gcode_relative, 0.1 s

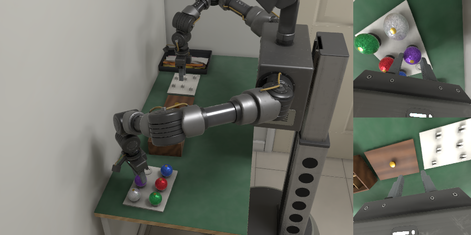R 496 -270 153, 0 0 -100, 2 -100 0, 45. L 539 344 57, -9 -11 -99, 76 -65 0, 45. Base. Camera 140 1292 1120, 19 -77 -61, -98 -22 -4

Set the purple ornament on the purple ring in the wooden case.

T2 G91 G1 X-0.3 Y0.4 Z-0.4 A0.0 B0.0 C0.0 S42.1
